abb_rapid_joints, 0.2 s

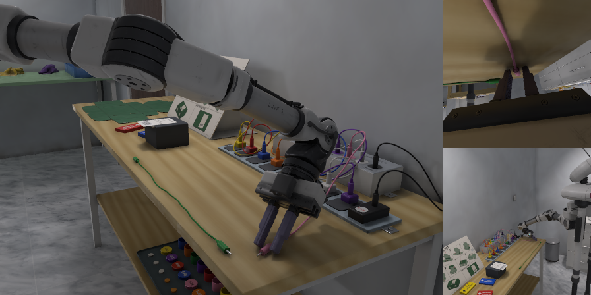R joints 37 88 -121 60 91 -105 -18, 737 -216 16, -55 -45 -71, 63 -78 0, 22. Torso joints 683. Base. Camera 536 -773 368, 20 93 -30, 98 -21 0
MoveAbsJ [37.3,87.9,-120.8,60.0,90.5,-105.4,-17.9], vmax, fine, tool0;
g_MoveTo 21.5;
Set_torso [682.6];
Set_base [0.0,0.0,0.0];

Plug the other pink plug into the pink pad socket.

MoveAbsJ [37.3,87.8,-120.9,59.9,90.5,-105.4,-18.0], vmax, fine, tool0;
g_MoveTo 0.0;
Set_base [0.2,0.0,0.0];
